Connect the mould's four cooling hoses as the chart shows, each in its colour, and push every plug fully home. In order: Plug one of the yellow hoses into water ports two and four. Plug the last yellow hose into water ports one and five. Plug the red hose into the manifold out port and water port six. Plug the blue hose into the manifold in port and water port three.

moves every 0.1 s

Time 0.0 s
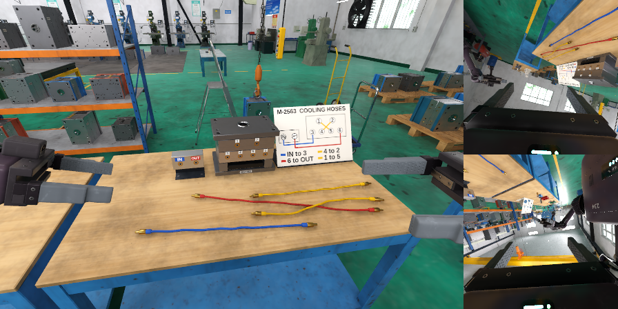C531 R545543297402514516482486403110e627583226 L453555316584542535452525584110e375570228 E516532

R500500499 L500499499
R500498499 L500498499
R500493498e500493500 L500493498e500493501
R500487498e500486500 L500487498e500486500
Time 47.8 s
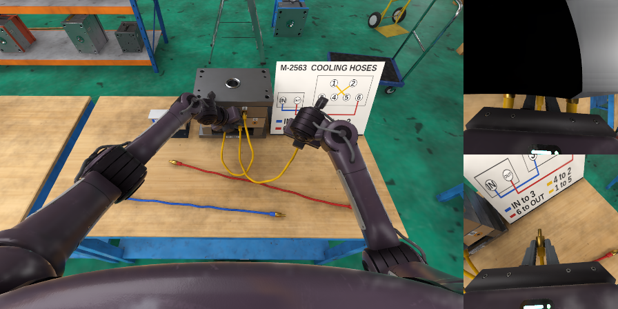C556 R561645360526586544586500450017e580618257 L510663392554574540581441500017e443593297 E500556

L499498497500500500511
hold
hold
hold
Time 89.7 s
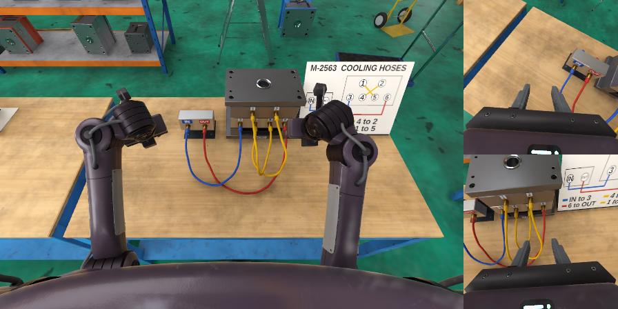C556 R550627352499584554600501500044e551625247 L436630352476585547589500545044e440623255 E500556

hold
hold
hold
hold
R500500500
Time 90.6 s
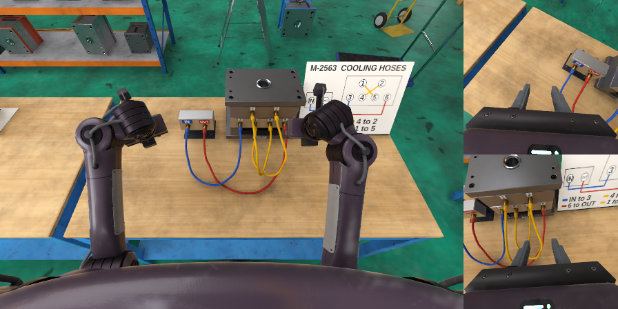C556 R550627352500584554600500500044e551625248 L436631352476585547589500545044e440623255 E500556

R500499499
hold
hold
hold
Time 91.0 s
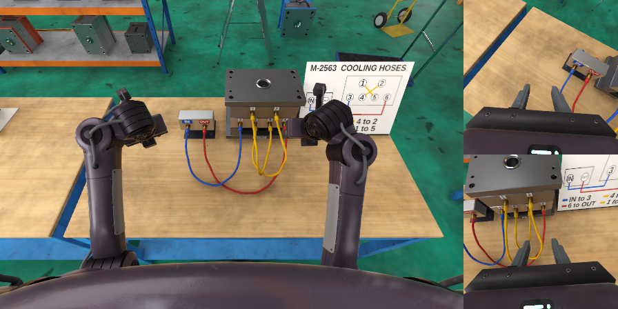C556 R550627352500584554600500500044e551625248 L436631352476585547589500545044e440623255 E500556

hold
hold
hold
hold
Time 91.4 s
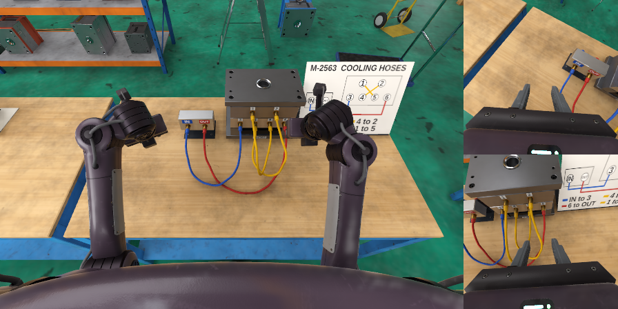C556 R550627352500584554600500500044e551625248 L436631352476585547589500545044e440623255 E500556

done
